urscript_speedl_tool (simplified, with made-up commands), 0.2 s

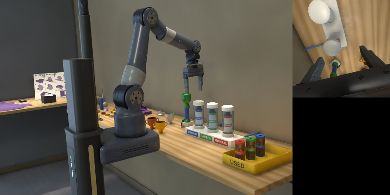R 243 244 1656, 0 100 1, -82 1 -57, 87. Base. Camera 503, -1 16 99, 100 5 0

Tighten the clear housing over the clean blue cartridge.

speedl(in_tool([-0.014, 0.113, -0.028, 0.02, 0.00, -1.95]), a=5)
rq_move(47)
set_base([0.000, 0.000, 0.00])
